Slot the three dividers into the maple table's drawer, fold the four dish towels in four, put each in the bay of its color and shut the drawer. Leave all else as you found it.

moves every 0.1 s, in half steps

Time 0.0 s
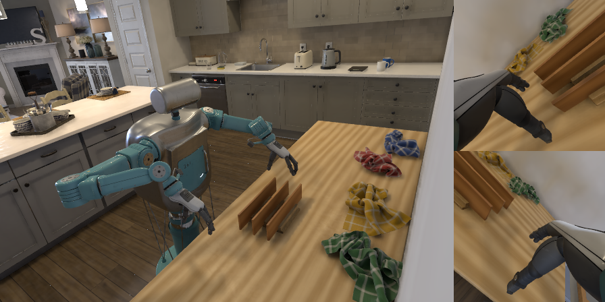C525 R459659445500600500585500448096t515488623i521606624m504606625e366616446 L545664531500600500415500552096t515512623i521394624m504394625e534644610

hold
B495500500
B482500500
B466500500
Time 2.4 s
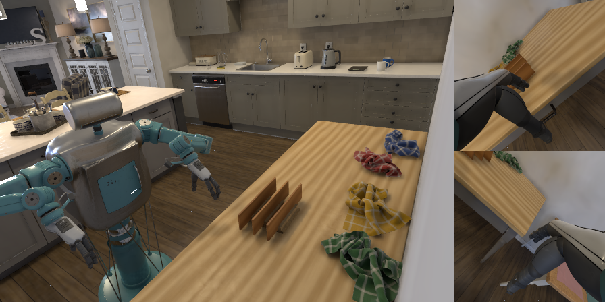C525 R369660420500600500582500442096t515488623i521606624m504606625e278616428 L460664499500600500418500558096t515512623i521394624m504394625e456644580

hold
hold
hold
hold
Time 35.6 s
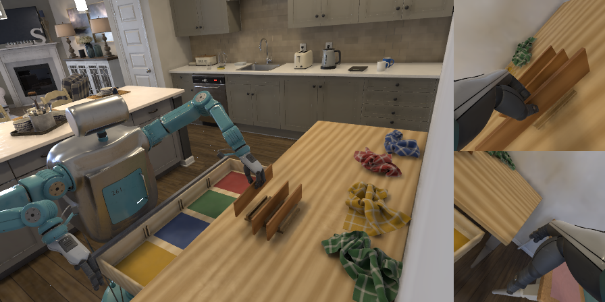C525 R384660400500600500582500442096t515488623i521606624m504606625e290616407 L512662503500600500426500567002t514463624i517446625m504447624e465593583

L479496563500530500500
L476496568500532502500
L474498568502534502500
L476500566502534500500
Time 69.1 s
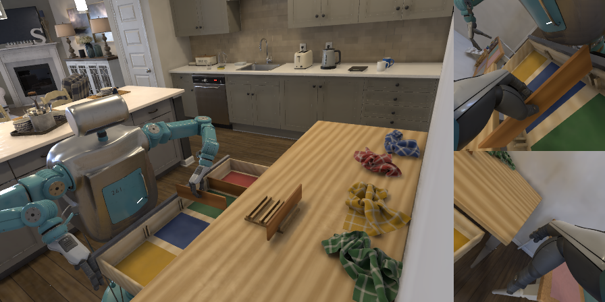C525 R383659400500600500582500442096t515488623i521606624m504606625e290615407 L449686532501600500560499580003t515464624i521445625m504446625e454634619

L500506498504506499500
L500508498502504500500
L500510498
L498510500
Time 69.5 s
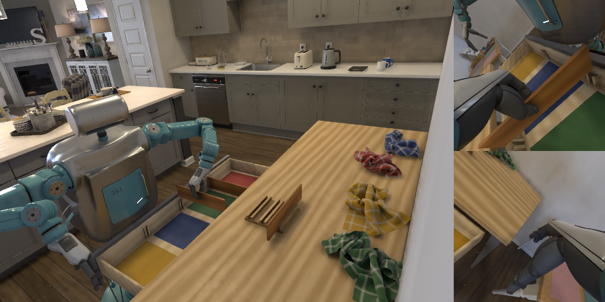C525 R383659400500600500582500442096t515488623i521606624m504606625e290615407 L449688531501600502562498578003t515464624i521445625m504446625e455636617

L498510500
L500510500
L500512500
L500512500
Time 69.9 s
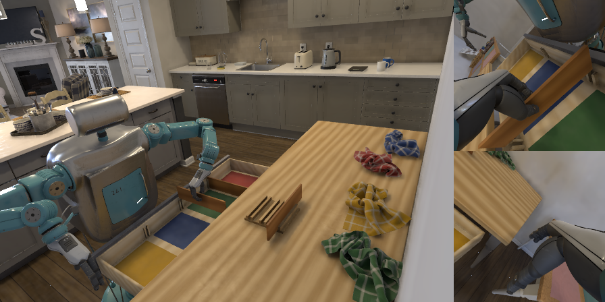C525 R383659400500600500582500442096t515488623i521606624m504606625e290615407 L449690531501600502562498578003t515464624i521445625m504446625e455637617

L500510500
L500506500
L500504500
hold
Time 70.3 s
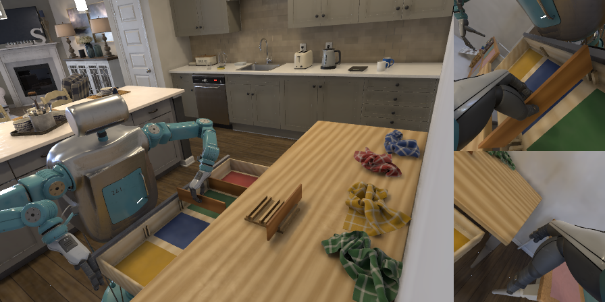C525 R383659400500600500582500442096t515488623i521606624m504606625e290615407 L449692531501600502562498578003t515464624i521445625m504446625e455637617

hold
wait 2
L500502502
L500504502
L500506502
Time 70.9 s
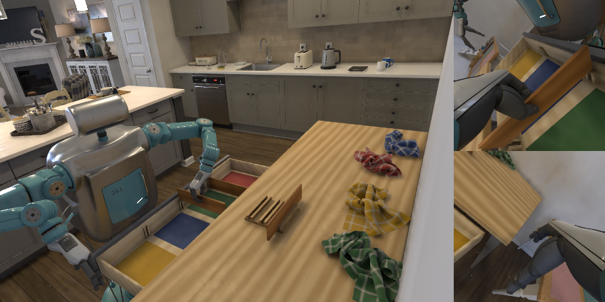C525 R383659400500600500582500442096t515488623i521606624m504606625e290615407 L449692531501600502562498578003t515464624i521445625m504446625e455637617

L500508500
L500512500
L500512500
L500510500
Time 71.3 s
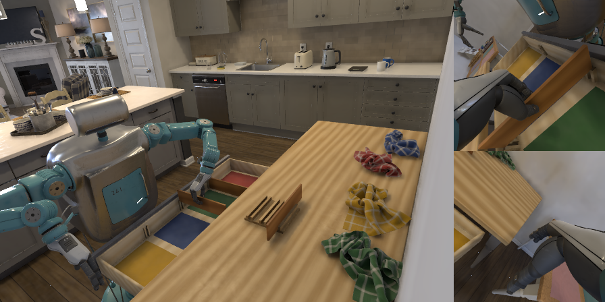C525 R383659400500600500582500442096t515488623i521606624m504606625e290615407 L449695531501600502562498578003t515464624i521445626m504446625e455638617

L500510500
L500512500
L498512500t499487496
L498510500
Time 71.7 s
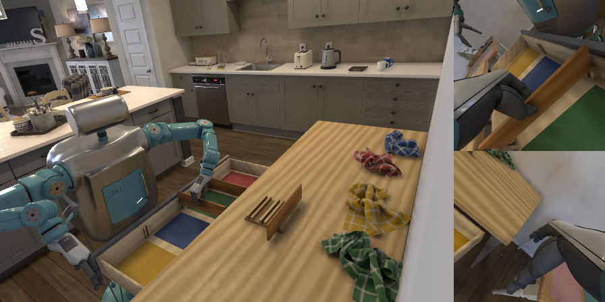C525 R384659400500600500582500442096t515488623i521606624m504606625e290615407 L449697532501600502562498578003t515464624i521445626m504446625e455639617

L500510500e502496500
L500512500
L500512500
L500512500
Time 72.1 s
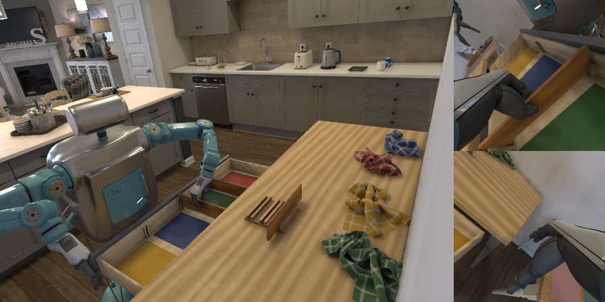C525 R383659400500600500582500442096t515488623i521606624m504606625e290615407 L449700532501600502562498578003t515464624i521445625m504446625e455639617

L500510500
L500510500i499508497
L500510500
L500510500
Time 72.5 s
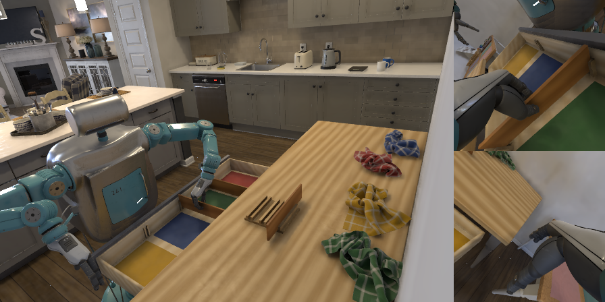C525 R383659400500600500582500442096t515488623i521606624m504606625e290615407 L449702531501600502562498578003t515464624i521446625m504446625e455640616

L500512500
L500512500
L500510500
L500510500
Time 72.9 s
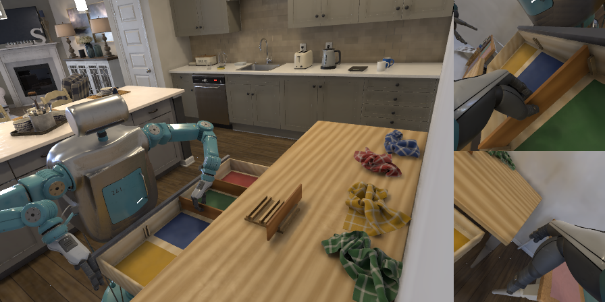C525 R383659400500600500582500442096t515488623i521606624m504606625e290615407 L449705531501600502562498578003t515464624i521446625m504446625e455641616

L500512500
L500512500
L500510500
L500510500
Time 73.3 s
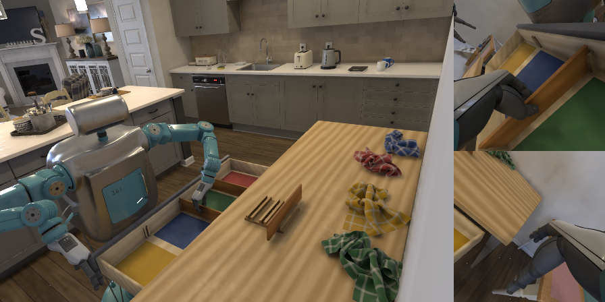C525 R383659400500600500582500442096t515488623i521606624m504606625e290615407 L449707531501600502562498578003t515464624i521446625m504446625e455642616

L500512500
L500512500
L500498500
hold
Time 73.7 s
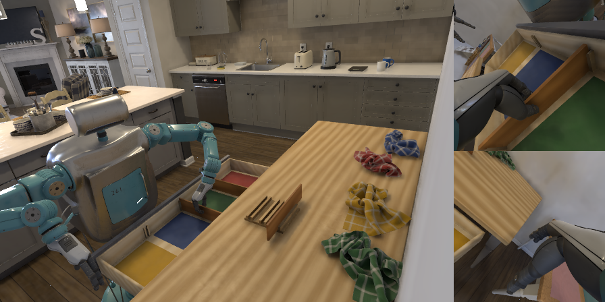C525 R383660400500600500582500442096t515488623i521606624m504606625e290615407 L449708531501600502562498578003t515465624i521446625m504447625e455642615

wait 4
L500500500t500491497i500505498m501504498
Lt500497499i500501499m500501499
Lt500501500i500499500m500499500
Lt500501500i500499500m500499500
Lt500502500i500498500m500498500
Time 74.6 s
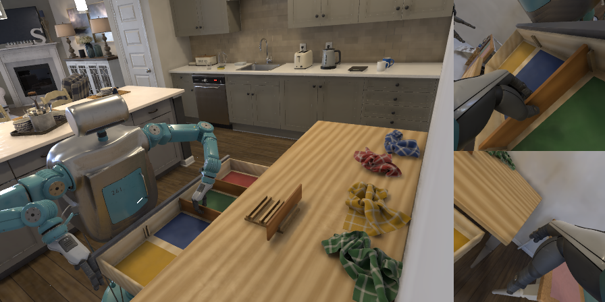C525 R383659400500600500582500442096t515488623i521606624m504606625e290615407 L449708531501600502562498578007t515467625i521444625m504445625e455642615

Lt500502500i500497500m500497500
Lt500506500i500493500m500492500
Lt500510499i500488500m500487500
Lt500508499i500489500
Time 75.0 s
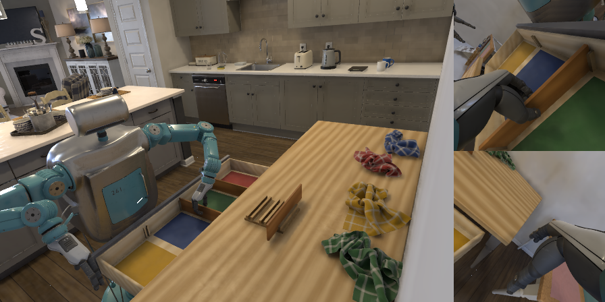C525 R383659400500600500582500442096t515488623i521606624m504606625e290615407 L449708531501600502562498578023t515474624i521435625m504435625e455642615

Lt500504500m500493501
hold
hold
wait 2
L500492502
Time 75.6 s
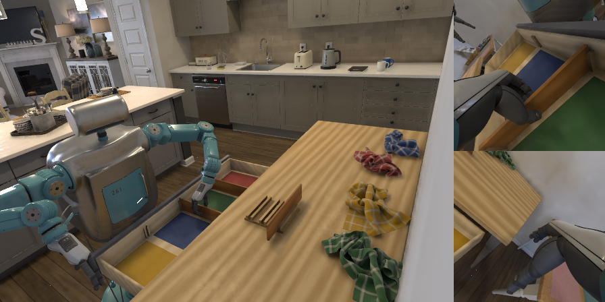C525 R383659400500600500582500442096t515488623i521606624m504606625e290615407 L449708531501600502562498578030t515476625i521430625m504431626e455642615

L500482502
L500464500
L500450498
L504442497500498500500
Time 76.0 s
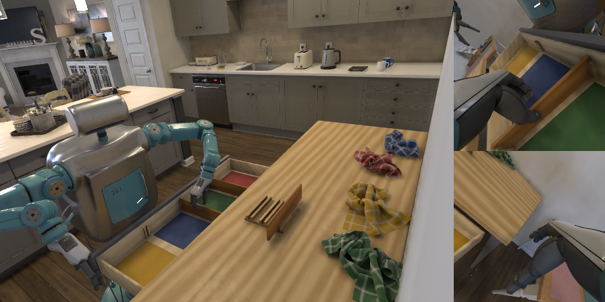C525 R383659400500600500582500442096t515488623i521606624m504606625e290615407 L449699531502600502562498578030t515476625i521430625m504431626e455639617

L507442497500494500500
L519442490500490500500
L532444484500484500500
L545446477498476502500
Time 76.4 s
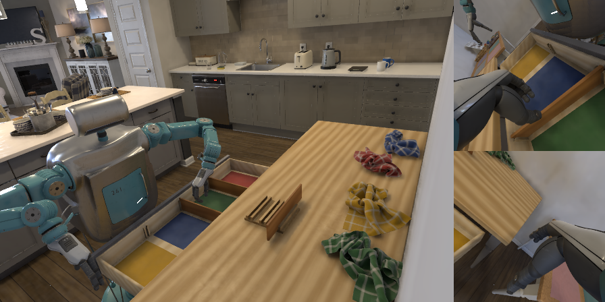C525 R383659400500600500582500442096t515488623i521606624m504606625e290615407 L454687529502600502554498584030t515476625i521430625m504431626e456636617

L556448473498472502500
L561450470498468500500
L563452468498466500500
L563456468498466500500
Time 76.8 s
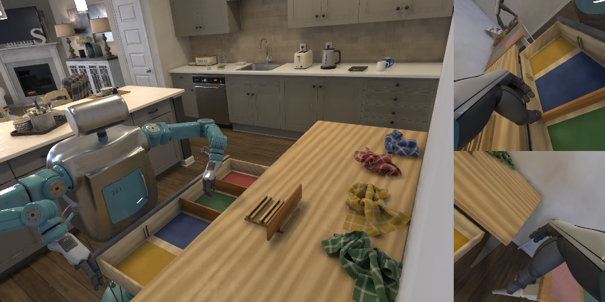C525 R383659400500600500582500442096t515488623i521606624m504606625e290615407 L465677523500600501536499593030t515476625i521430625m504431626e459636613

L561464468500468500500
L561470466500468500500e520496468
L560476464500466498500
L560480464500466498500
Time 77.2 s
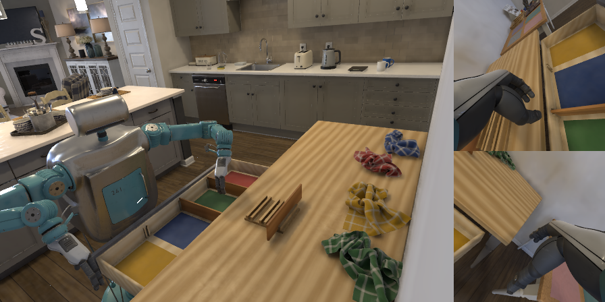C525 R383659400500600500582500442096t515488623i521606624m504606625e290615407 L480670515500600501509499600030t515476625i521430625m504431626e463635606

L561484466500466498500
L561486466500466498500
L558486464500466500500
L558484464500468498500
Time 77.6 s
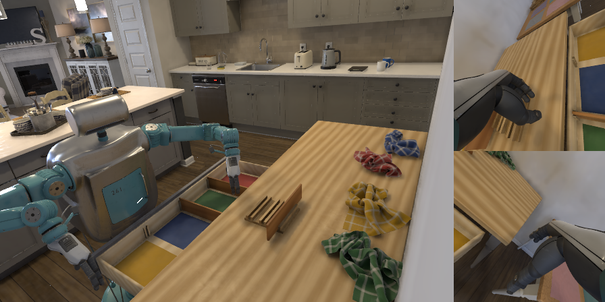C525 R383659400500600500582500442096t515488623i521606624m504606625e290615407 L493667507499600501484499599030t515476625i521430625m504431626e467636597

L558486464500468498500
L558486464500466498500
L558486464500466498500
L558486464500466498500e513486451
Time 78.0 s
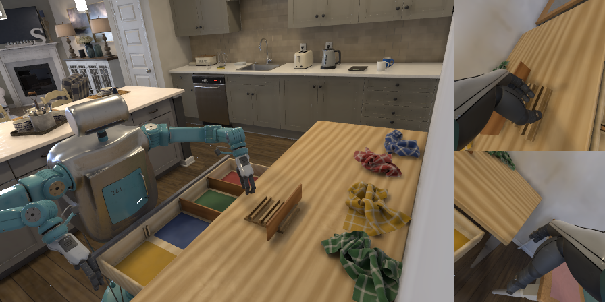C525 R383659400500600500582500442096t515488623i521606624m504606625e290615407 L505664499499600501460499592030t515476625i521430625m504431626e470635587

L559486466500468498500
L561486466500468498500
L560486464500468498500
L558490464500468498500
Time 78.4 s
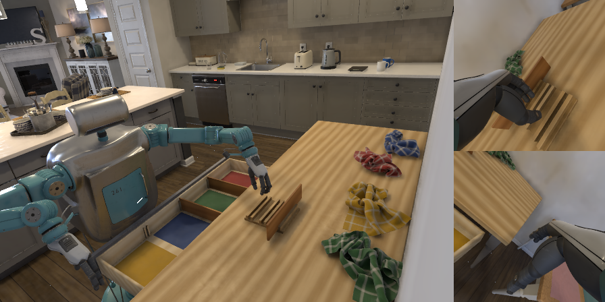C525 R383659400500600500582500442096t515488623i521606624m504606625e290615407 L518661492499600500440499580030t515476625i521430625m504431626e472632574

L557494467500470498500
L555500467500476498500
L553506468500478498500
L553508468500480498500
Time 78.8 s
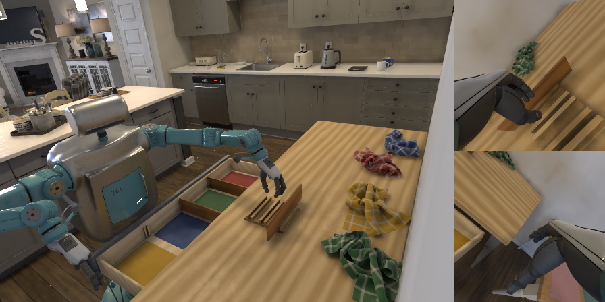C525 R383659400500600500582500442096t515488623i521606624m504606625e290615407 L530661485499600500426499567030t515476625i521430625m504431626e471629560

L553512468500482498500
L546516473500486498500
L537520479502488498500
L526522485502492498500
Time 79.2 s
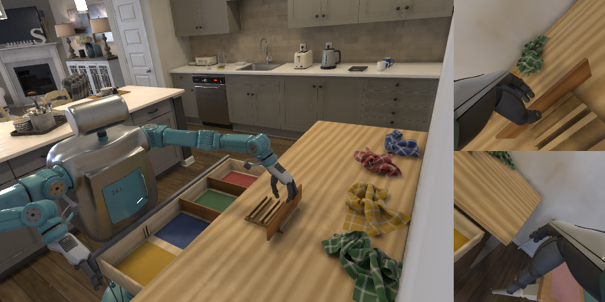C525 R383659400500600500582500442096t515488623i521606624m504606625e290615407 L538664480499600500420499560030t515476625i521430625m504431626e467625544

L516526489500496498500
L509530496
L504532499
L500530500
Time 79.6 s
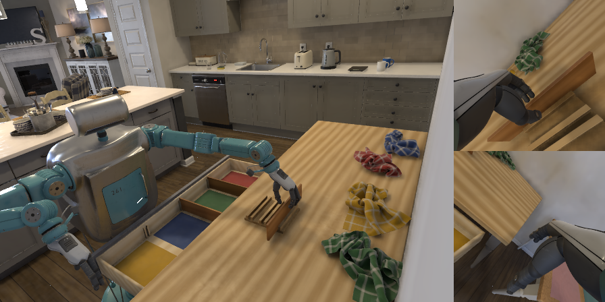C525 R383659400500600500582500442096t515488623i521606624m504606625e290615407 L540670478500600500419500558030t515476625i521430625m504431626e465625538

L500526500
L500522500
L500514500
hold
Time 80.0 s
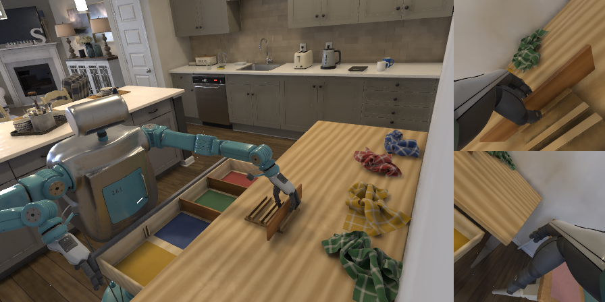C525 R383659400500600500582500442096t515488623i521606624m504606625e290615407 L540674478500600500419500558030t515476625i521430625m504431626e465627538

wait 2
Lt501494500i500505500m500506500
hold
Lt500494500i500505500m500506500
Lt500495500i500505500m500506500
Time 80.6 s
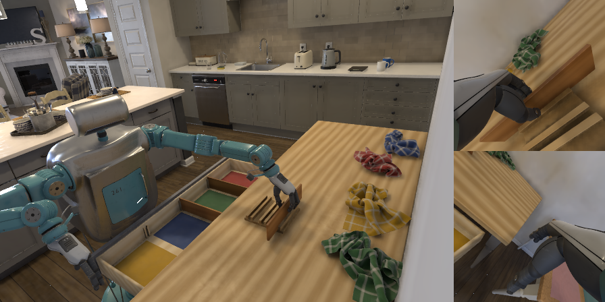C525 R383659400500600500582500442096t515488623i521606624m504606625e290615407 L540674478500600500419500558020t515471625i521435625m504436626e465628538

Lt500496500i500505500m500506500
Lt500495500i500505500m500506500
Lt500495500i500505500m500506500
Lt500495500i500505500m500506500
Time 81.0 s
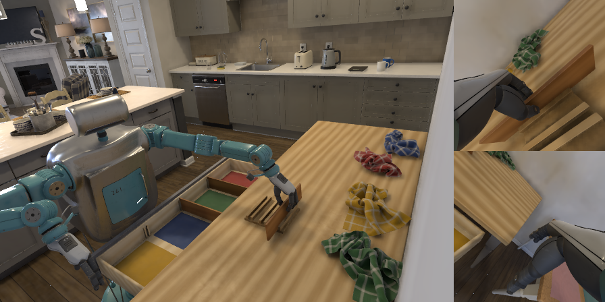C525 R383659400500600500582500442096t515488623i521606624m504606625e290615407 L540674478500600500419500558008t515465625i521441625m504443626e465628538

Li500505500m500501499
L500502500t500500499i500506500
Lt500497499i500503500m500503499
Lt500492498i500503498m500505499
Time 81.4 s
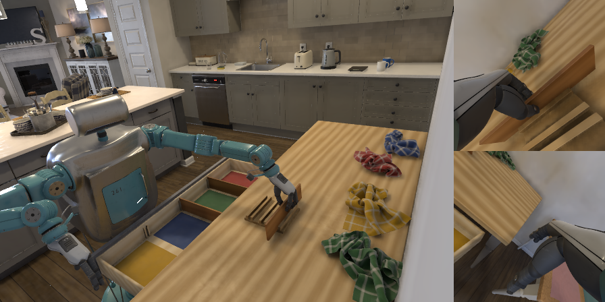C525 R383659400500600500582500442096t515488623i521606624m504606625e290615407 L540674478500600500419500558006t515465625i521445626m504444625e465628538

Lt501486496i499505497m500506498
Lt501483494i499508496m500506497
Lt501484495
Lt502485495
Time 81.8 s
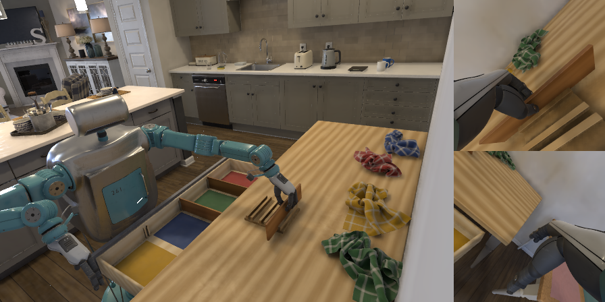C525 R383659400500600500582500442096t515488623i521606624m504606625e290615407 L540674478500600500419500558003t515463625i521445625m503445626e465628538

Lm501507497
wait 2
L500494500
L500488500
L500476500
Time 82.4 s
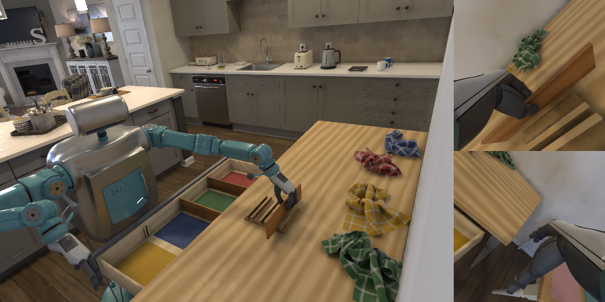C525 R384659400500600500582500442096t515488623i521606624m504606625e290615407 L540673478500600500419500558003t515463625i521445625m504445626e465627538

L498468500
L496462501
L494464501
L486468503500504500500
